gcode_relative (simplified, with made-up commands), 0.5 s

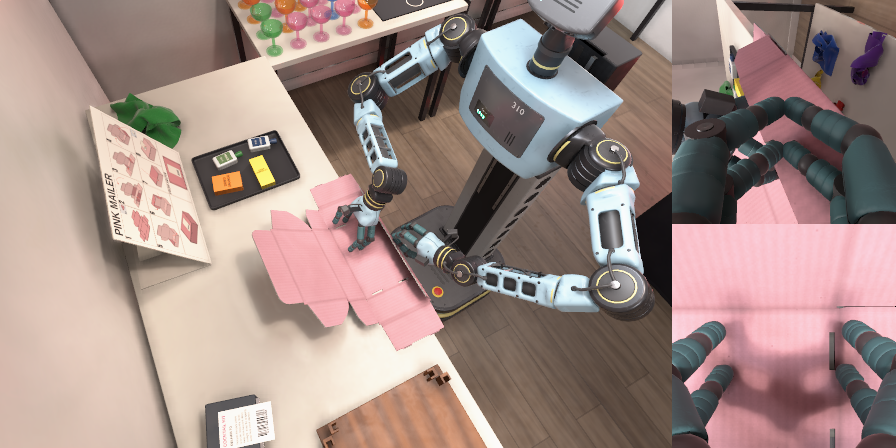R 506 -37 846, 47 -3 -88, -7 -100 0, 80, tips 19 -48 131, 19 48 131, -19 49 131, -19 -48 131. L 395 53 882, 21 -88 -42, -8 41 -91, 0, tips 19 7 130, 19 -6 131, -19 -7 130, -19 6 130. Base. Camera 836 417 1886, -26 -42 -87, -86 50 2

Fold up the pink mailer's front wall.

T1 G91 G1 X0.1 Y0.4 Z0.0
T2 G91 G1 X-43.0 Y17.1 Z-23.2 A-6.1 B-22.4 C-1.0 S0.0
